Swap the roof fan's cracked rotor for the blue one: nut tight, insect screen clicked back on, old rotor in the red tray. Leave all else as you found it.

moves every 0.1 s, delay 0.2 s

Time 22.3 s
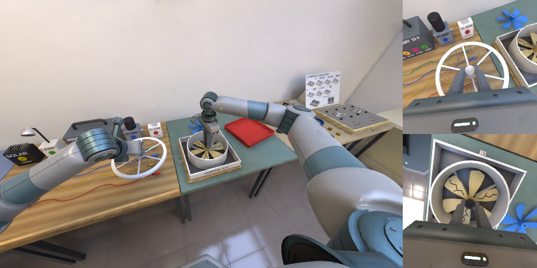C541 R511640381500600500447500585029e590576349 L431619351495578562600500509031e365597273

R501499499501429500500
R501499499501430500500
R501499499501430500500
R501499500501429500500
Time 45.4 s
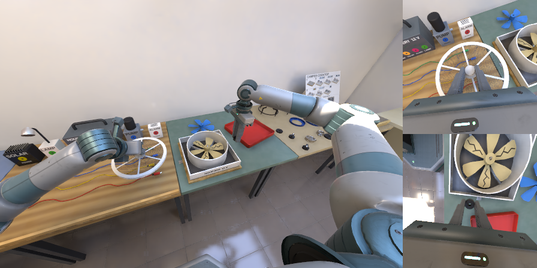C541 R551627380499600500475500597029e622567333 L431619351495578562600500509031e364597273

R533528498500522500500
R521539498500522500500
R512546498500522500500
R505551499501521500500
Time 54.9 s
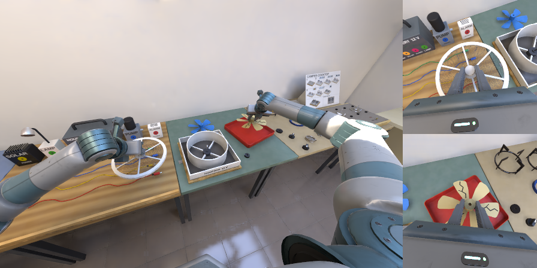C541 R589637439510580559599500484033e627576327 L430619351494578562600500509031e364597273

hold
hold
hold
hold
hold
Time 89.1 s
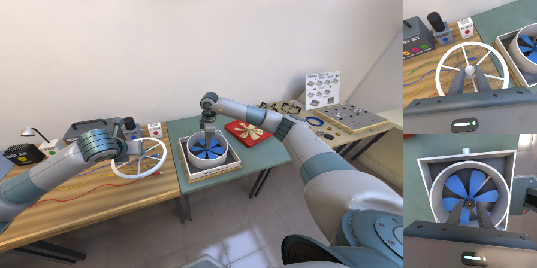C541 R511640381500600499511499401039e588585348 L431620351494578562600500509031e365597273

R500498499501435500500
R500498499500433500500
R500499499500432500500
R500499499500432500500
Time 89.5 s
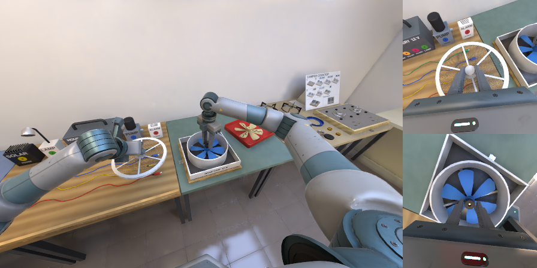C541 R511640381500600500570500428039e589583348 L431620351495578562600500509031e365597273

R500499499501433500500
R500498499501433500500
R500499499500433500500
R500499499500432500500
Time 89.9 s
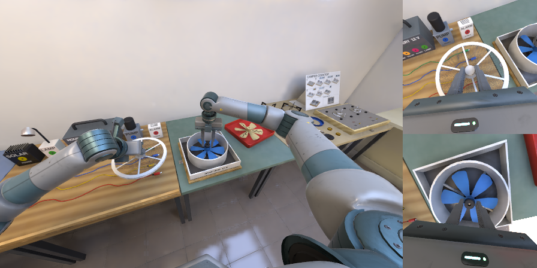C541 R511640381500600500600500500039e589580348 L431620351495578562600500509031e365597273

R500499499500432500500
R500499499501432500500
R500499499500433500500
R500499499500433500500
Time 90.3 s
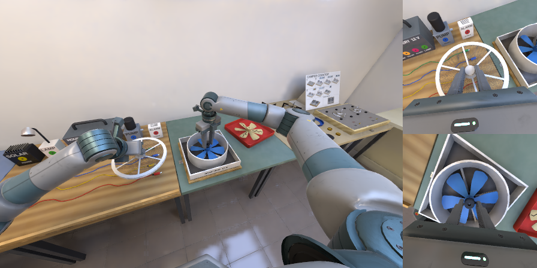C541 R511640381500600500569500572039e590578349 L431620351495578562600500509031e365597273

R500499499500433500500
R500499499501433500500
R500498499501433500500
R500499499500432500500e498492502
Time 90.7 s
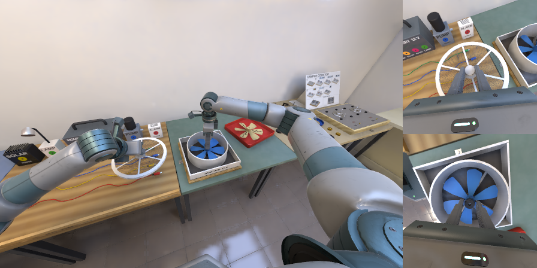C541 R511640381500600500497500600039e590576349 L431620351495578562600500509031e365597273

R500499499500432499500
R500499499500432500500
R500498499501433500500
R501499499500433500500
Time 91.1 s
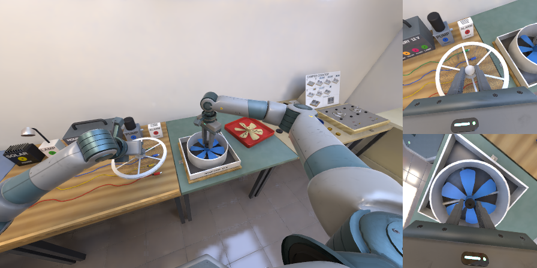C541 R511640381500600500426500568039e590574349 L431620351494578562600500509031e365597273

R501499499500433500500
R500499499500433499500
R500499499501432500500
R499498499501432500500
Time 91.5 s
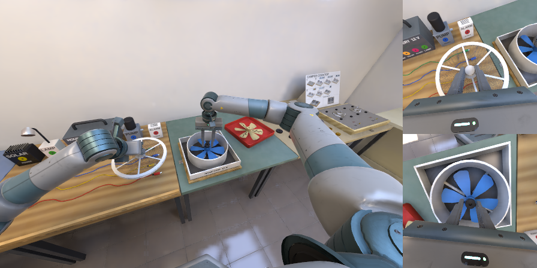C541 R511640381500600499400500495039e590572350 L431619351495578562600500509031e365597273

R500499499500436500500
R500499498500455500500
R501499498500476500500
R501499499
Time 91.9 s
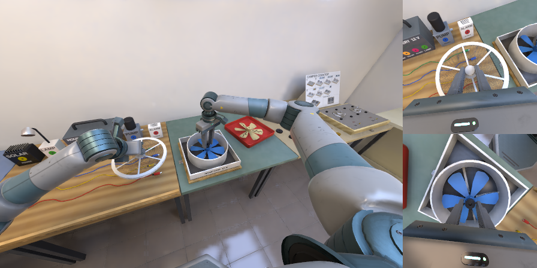C541 R511640381500600500432499426039e590571350 L431619351495578562600500509031e365597273

hold
R500499499
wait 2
R500499499500500500461
hold
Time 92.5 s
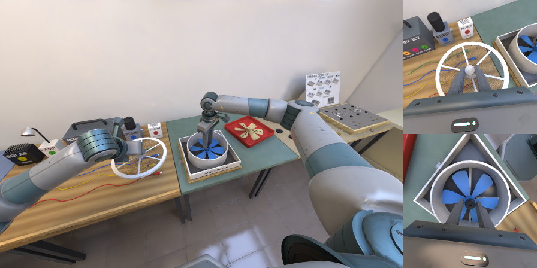C541 R511640381500600500442499418039e590571350 L431619351495578562600500509031e365597273

hold
hold
R501499500501504500500
R501499500500524499500
R501499500500546500500
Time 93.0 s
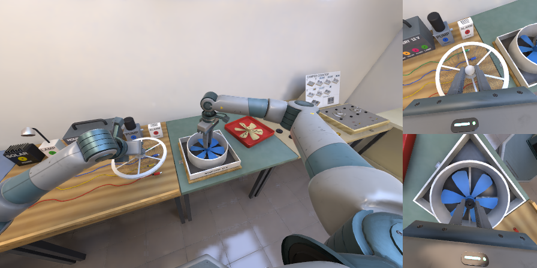C541 R511640381500600499442499418029e590571350 L431619351495578562600500509031e365597273

R501499500500563500500
R501499500500569500500e499503500
R501499500500571500500
R501499500500571500500
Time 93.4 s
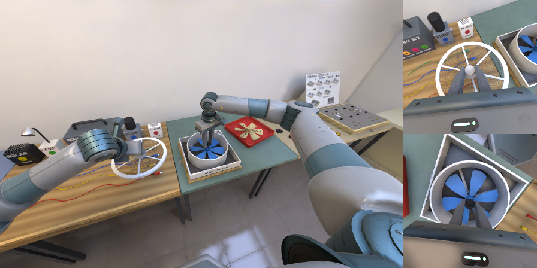C541 R511640381500600499414499449029e590572350 L431619351495578562600500509031e365597273

R501499500500572500500
R501499500500572500500
R501499500500572500500
R501499500500571500500
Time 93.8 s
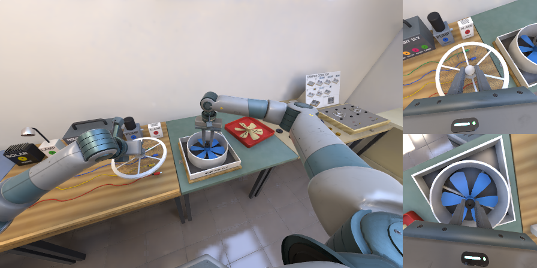C541 R511640381500600500404500529029e590573350 L431619351495578562600500509031e365597273

R501499500500571500500e498504500
R501499500500572501500
R501499500500572501500
R501499500500572500500
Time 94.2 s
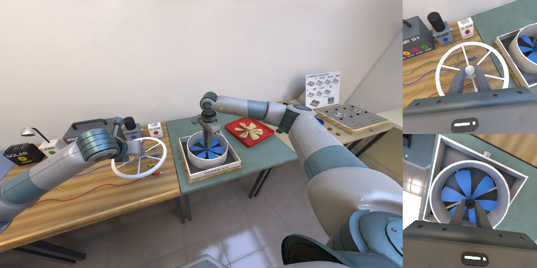C541 R511640381500600500457500590029e590575349 L431619351495578562600500509031e365597273

R501499500500571500500
R501499499500572500500
R501499499500572500500
R501499499500572501500
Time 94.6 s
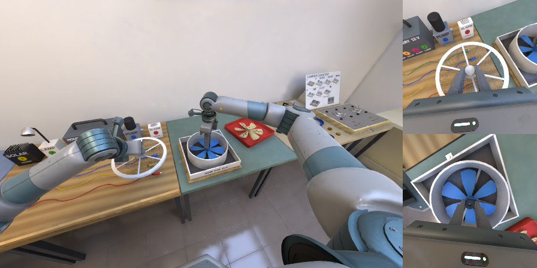C541 R511640381500600500538500592029e590576349 L431619351495578562600500509031e365597273

R501499499500571501500e499506499
R501499499500571501500
R501499499500571501500
R501499499500571501500
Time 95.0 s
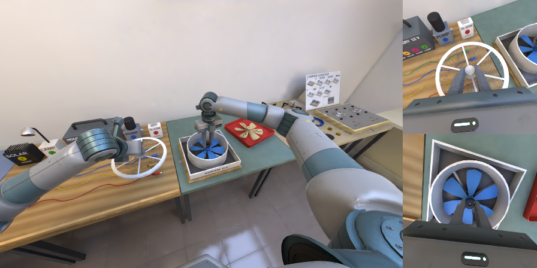C541 R511640381500600500594499533029e589579349 L431619351495578562600500509031e365597273

R501499499500571501500
R501499499500571501500
R501499499500572501500
R501499499500569501500
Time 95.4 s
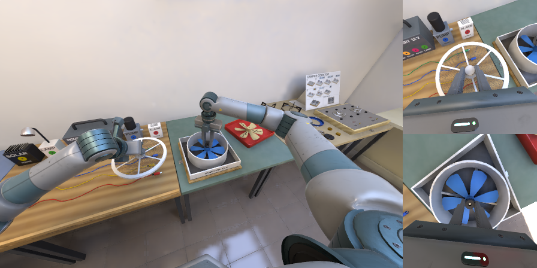C541 R511640381501600500588499452029e589581348 L431619351495578562600500509031e365597273

R501499499500556500500
R501499499500539500510e498503500
R501499499500522500500
hold
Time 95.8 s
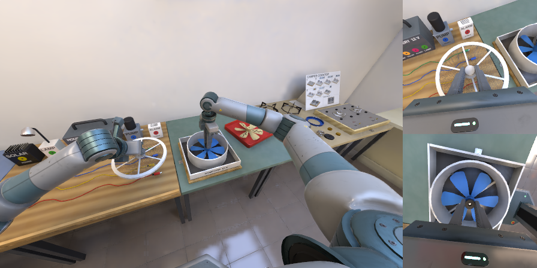C541 R511640381500600499527499404029e588585348 L431619351495578562600500509031e365597273

hold
R499499499501497500500
R500499499501478500500
R500499499500456500500
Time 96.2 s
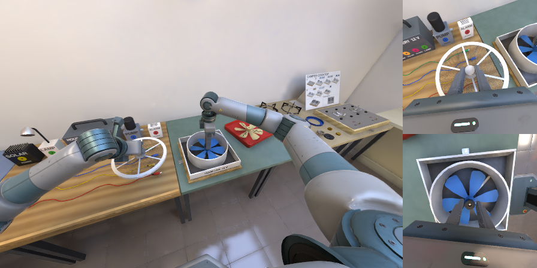C541 R511640381500600499508499400039e588584348 L431619351494578562600500509031e365597273

R500499499500440500500
R500498500500434500500
R500499499501433500500
R500499499500433500500
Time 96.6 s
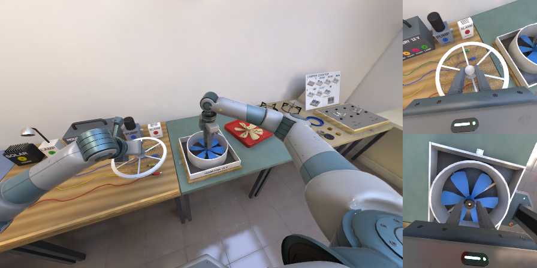C541 R511640381500600500546500411039e588583348 L431619351495578562600500509031e365597273

R500499499500433500500
R500498499500433500500
R500499499501433500500
R500499499501432500500
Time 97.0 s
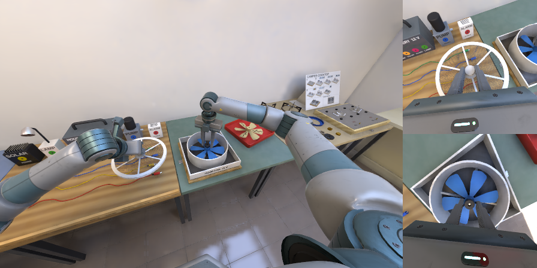C541 R511640381500600500596500471039e589581349 L431619351495578562600500509031e365597273

R500499499500432500500
R500498499500432500500
R500499498500433500500
R500499498500433500500
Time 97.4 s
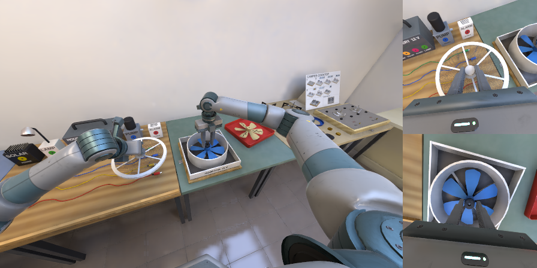C541 R511640381500600500588500548039e589578349 L431619351495578562600500509031e365597273

R500499499500433500500e499490502
R500499499501432500500
R500498500501432500500
R500499498500433500500
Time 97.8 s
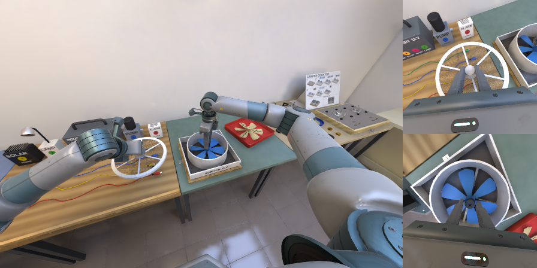C541 R511640381500600500527500596039e590576349 L431619351495578562600500509031e365597273

R500499499500433500500
R500499499500433500500
R501499499500432500500
R501499499500432499500
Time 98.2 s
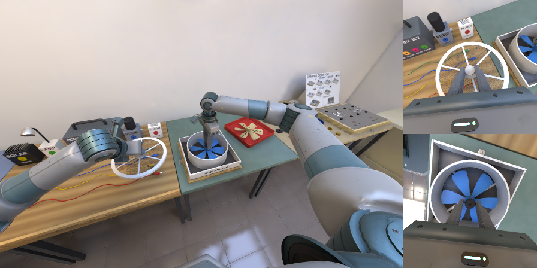C541 R511640381500600500450500587039e590574349 L431619351495578562600500509031e365597273

R500499499501433499500
R500499499501433500500
R500499499500433500500
R500499499500432500500
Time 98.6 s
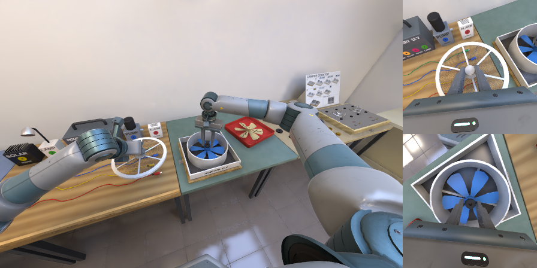C541 R511640381500600500403500524039e590572350 L431619351495578562600500509031e365597273

R500498499500432500500
R500499499500436500500
R500499499500455500500
hold
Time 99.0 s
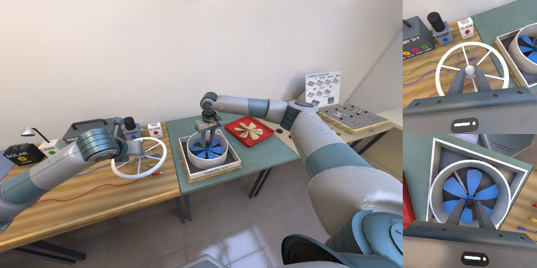C541 R511640381500600500415499447039e590571350 L431619351495578562600500509031e365597273

R500499499501492500500
hold
hold
hold
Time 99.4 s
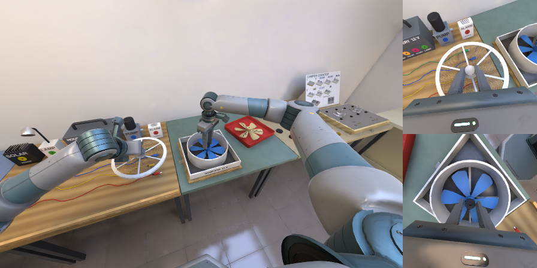C541 R511640381500600499442499419039e590571350 L431619351495578562600500509031e365597273

R501499499500500500461
hold
R501499499
hold
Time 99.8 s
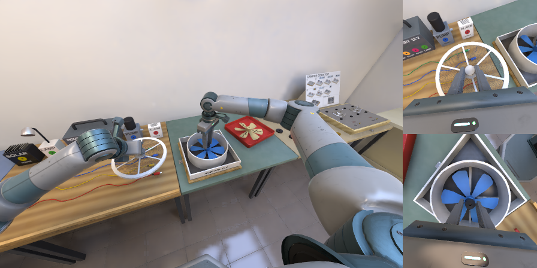C541 R511640381500600500442500418029e590571350 L431619351495578562600500509031e365597273

R501499499500513500500
R501499499500535500500
R501499499500556500500e497500501
R501499499500567500500
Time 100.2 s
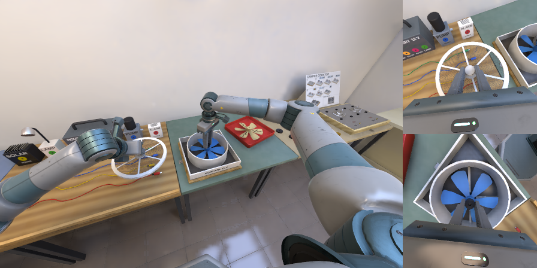C541 R511640381500600500437500423029e590571350 L431619351495578562600500509031e365597273

R501499499499570500500
R501499499499571500500
R501499499499571500500
R501499499500572500500
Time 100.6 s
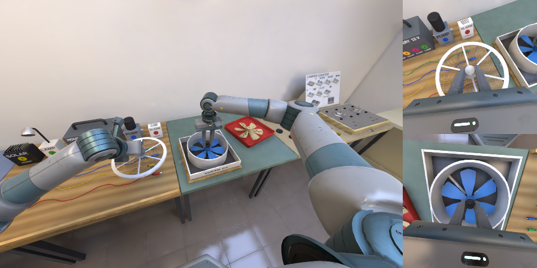C541 R511640381500600500401500487029e590571350 L431619351495578562600500509031e365597273

R501499500500572500500
R501499500500572501500
R501499500500571501500
R501499500500571501500
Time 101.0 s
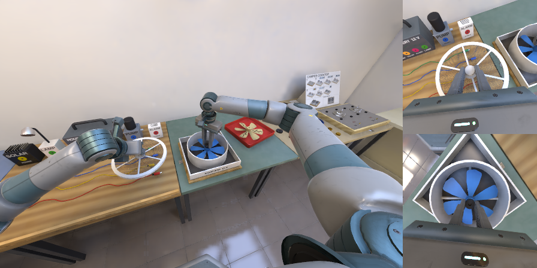C541 R511640381500600500424500565029e590573350 L431619351495578562600500509031e365597273

R501499500500572500500
R501499500500572500500
R501499500500572500500
R501499500500571500500e498504500
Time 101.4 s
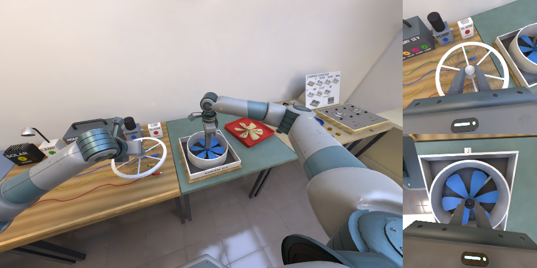C541 R511640381500600500498500600029e590575349 L431619351495578562600500509031e365597273

R501499499500571500500
R501499499500572500500
R501499499500572501500
R501499499500572501500
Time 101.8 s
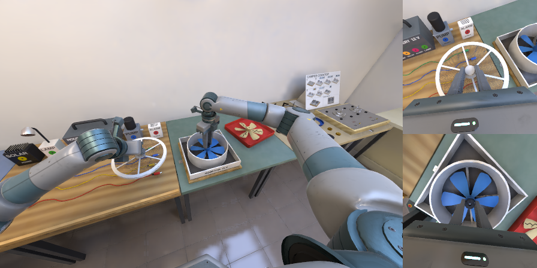C541 R511640381500600500572500569029e590577349 L431619351495578562600500509031e365597273

R501499499500571501500
R501499499500571501500
R501499500500572501500
R501499500500572501500
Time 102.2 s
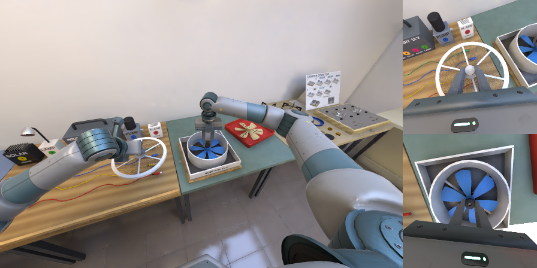C541 R511640381501600500600499492029e589579349 L431619351495578562600500509031e365597273

R501499500500572501500
R501499500500571500500e497507499
R501499499500563500500
R501499499500549500500
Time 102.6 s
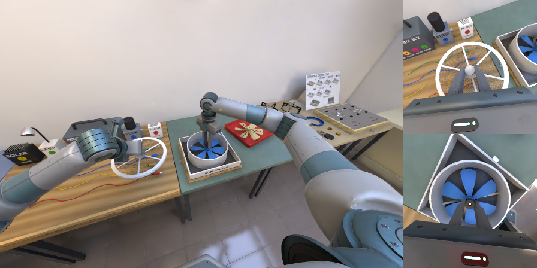C541 R511640381500600500561499421029e589583348 L431619351495578562600500509031e365597273

R501499499500531500510
R501499499500516500509
hold
hold
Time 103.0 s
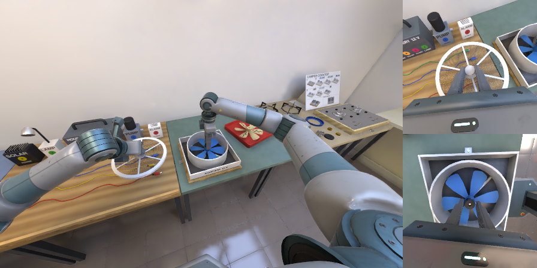C541 R511641381500600499511499401039e588584348 L431619351495578562600500509031e365597273

R500499499500489500500
R500499499501467500500
R500499499501447500500
R500498499501437500500
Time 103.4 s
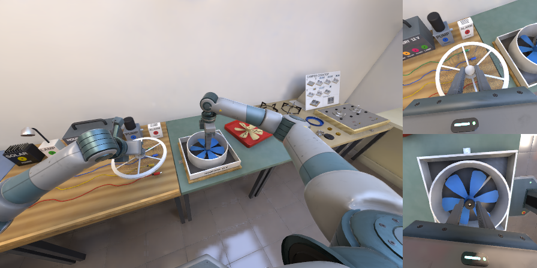C541 R511641381500600499515499401038e588585348 L431619351495578562600500509031e365597273

R500498499500434500500
R500499499500433500500
R500499499500432500500
R500499499500432500500
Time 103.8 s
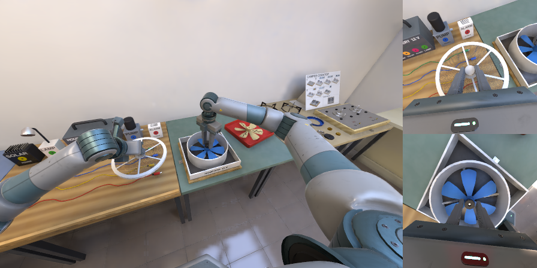C541 R511640381500600500577500436038e589582348 L431619351495578562600500509031e365597273

R500498499501433500500
R500499499501433500500
R500499499500433500500
R500499499500432500500
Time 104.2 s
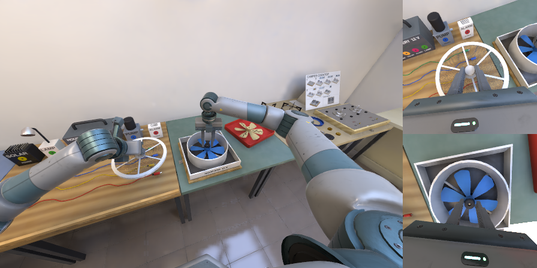C541 R511640381500600500599500510038e589580349 L431619351495578562600500509031e365597273

R500499499500432500500
R500499499500432500500e499491502
R500499499500433500500
R500499499501433500500
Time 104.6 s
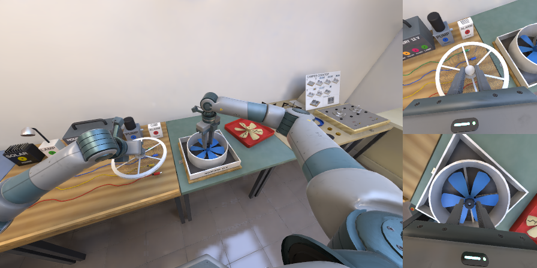C541 R511641381500600500562500579038e590578349 L431619351495578562600500509031e365597273

R500498499501433500500
R500499499500433500500
R500499499500433500500
R500499499500432500500
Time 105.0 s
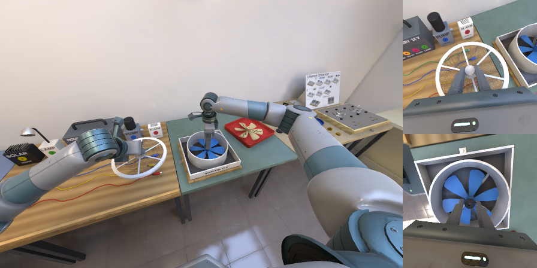C541 R511641381500600500487500599038e590575349 L431619351495578562600500509031e365597273

R500499499501432500500
R501498499501432500500
R501499499500433499500
R500499499500433499500
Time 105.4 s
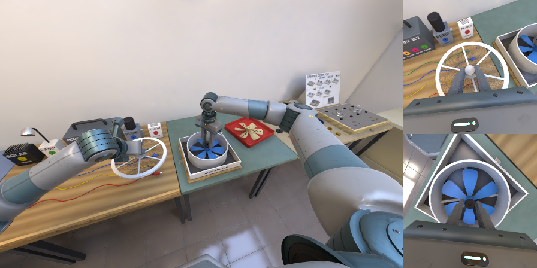C541 R511641381499600500420500560038e590574349 L431619351495578562600500509031e365597273

R500499499500433499500
R500499499500433500500
R500498499500432500500
R500498499500432500500
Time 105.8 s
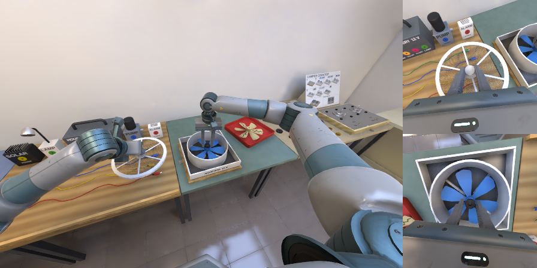C541 R511641381500600500401500485038e590572350 L431619351495578562600500509031e365597273

R500499499501444500500
R500499498500466500500
hold
R501499499500496500500
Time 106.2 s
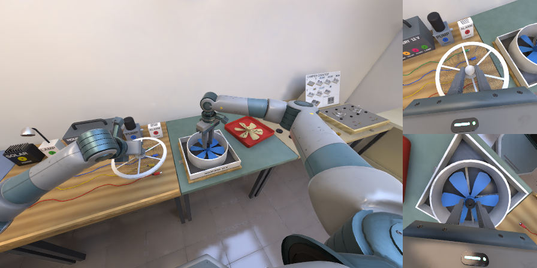C541 R511640381500600500437500423038e590571350 L431619351495578562600500509031e365597273

hold
hold
R500499499500500500462
hold
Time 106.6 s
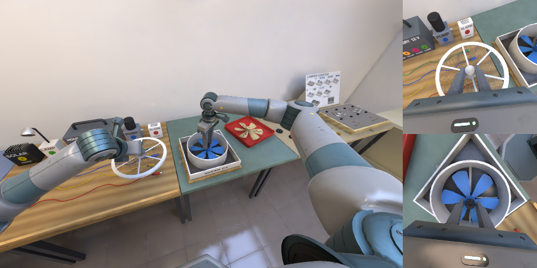C541 R511640381500600500442500418038e590571350 L431619351495578562600500509031e365597273

hold
hold
R501499500501504500500e498497501
R501499500501522500500
R501499500500543500500
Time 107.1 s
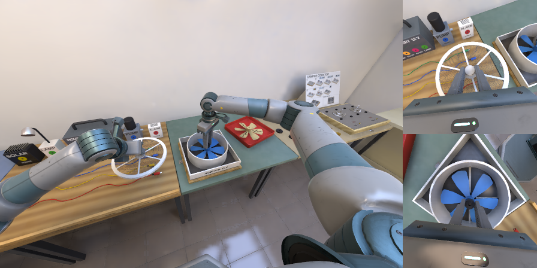C541 R511640381500600499443499418029e590571350 L431619351495578562600500509031e365597273

R501499500500558500500
R501499500500564500500
R501499500500566500500
R501499500500566500500
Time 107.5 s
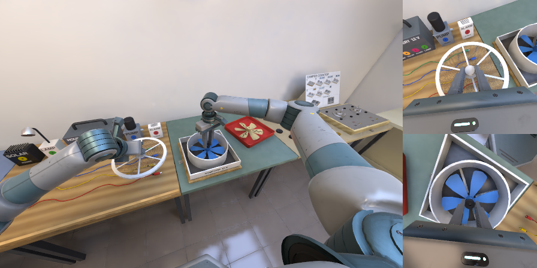C541 R511641381500600499416499446029e590571350 L431619351495578562600500509031e365597273

R501499500500566500500
R501499500500566500500
R501499500500567500500
R501499500500567500500e499502500
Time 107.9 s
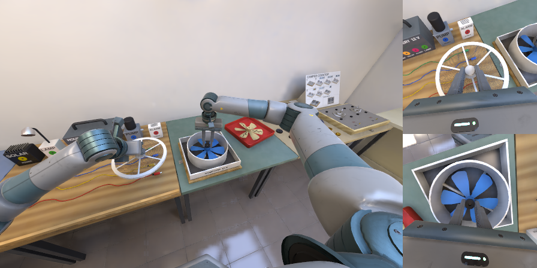C541 R511641381500600500402500519029e590573350 L431619351495578562600500509031e365597273

R501499500500567500500
R501499500500566500500
R501499500500566500500
R501499500500566501500
